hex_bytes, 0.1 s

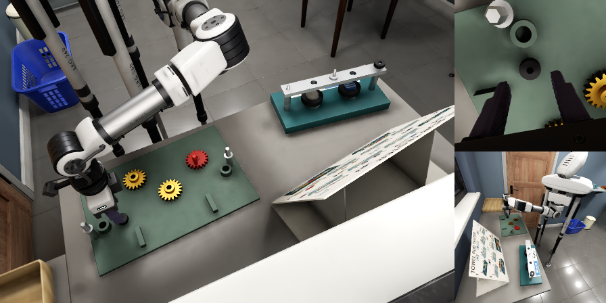R -333 688 357, 0 100 0, -42 0 91, 46. Camera 1580, -8 80 59, 100 10 0

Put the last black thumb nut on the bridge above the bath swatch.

7FD7FB893800800800957
